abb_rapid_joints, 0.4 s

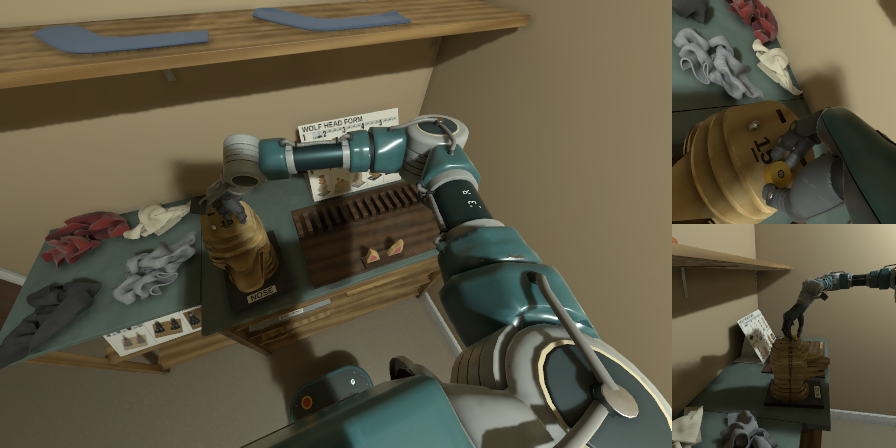R joints 86 25 -91 101 62 -59 41, 545 89 274, -1 -1 -100, 75 66 -1, 24, tips 17 26 125, 25 66 125, 4 65 125, -10 43 56, -22 42 51. Torso joints 808. Base. Head -20 53. Camera 124 -27 720, 56 -20 -80, -34 -94 0
MoveAbsJ [85.8,25.2,-91.0,100.8,62.5,-59.2,41.0], vmax, fine, tool0;
g_MoveTo 24.4;
Set_thumb [17.1,25.9,124.8];
Set_index [24.6,65.6,125.0];
Set_middle [4.5,64.9,125.3];
Set_ring [-9.9,43.2,55.8];
Set_little [-21.9,42.1,50.8];
Set_torso [807.6];
Set_base [0.0,0.0,0.0];
Set_head [-20.1,53.3];

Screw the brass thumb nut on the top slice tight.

MoveAbsJ [83.0,24.9,-86.4,88.3,95.2,-55.2,-19.4], vmax, fine, tool0;
g_MoveTo 30.5;
Set_thumb [14.9,23.8,123.8];
Set_index [23.7,68.9,125.0];
Set_middle [6.4,68.9,125.2];
Set_ring [-9.8,41.0,63.4];
Set_little [-22.0,40.5,56.2];
Set_torso [808.7];
Set_base [0.0,-0.1,0.0];
Set_head [-20.0,53.2];
